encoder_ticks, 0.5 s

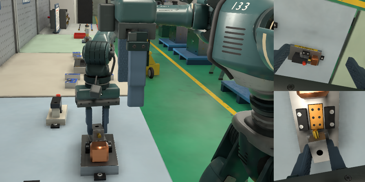R joints 91 15 -106 90 -89 74 -24, 453 -19 62, 0 0 -100, 99 14 1, 30. L joints 129 65 -111 101 -72 101 -145, 422 351 293, 0 0 -100, 0 100 0, 110. Torso joints 435. Base. Camera 486 802 423, -16 -94 -29, -99 16 3
3087,2221,839,3069,1037,2889,1777,30,3516,2788,780,3196,1232,3198,394,110,435,0,0,2048

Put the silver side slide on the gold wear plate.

3083,2196,839,3047,1038,2896,1780,1,3516,2788,780,3197,1232,3198,395,110,435,0,0,2048
